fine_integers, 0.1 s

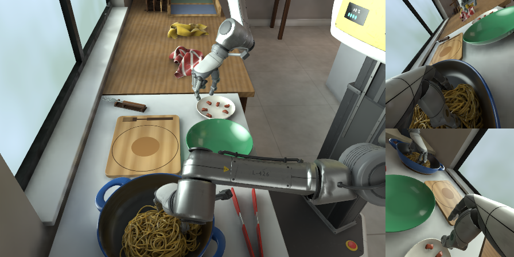R 422 -307 122, 0 0 -100, 99 13 0, 25, tips 14 21 134, 17 78 135, 7 47 80, -11 43 71. L 679 66 35, 0 0 -100, -16 99 0, 46, tips 11 -4 134, 25 -62 136, 7 -70 136, -11 -70 132. Base. Camera 816 466 705, -31 -69 -65, -92 40 2
42162,-30696,12174,-20680,-23634,-14,2484,1379,2147,13412,1659,7784,13550,651,4718,8012,-1052,4322,7135,67938,6643,3526,-2596,31292,17,4630,1093,-365,13358,2529,-6189,13613,675,-7041,13637,-1141,-7043,13233,0,0,0

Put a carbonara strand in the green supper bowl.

38766,-35323,11639,-20265,-23975,-29,1836,1428,2391,13413,1609,7416,13553,648,4695,7998,-1033,4387,7121,67941,6672,3432,-2620,31298,13,2974,1157,-871,13384,2486,-5497,13516,675,-6341,13539,-1140,-6296,13129,-3,5,1
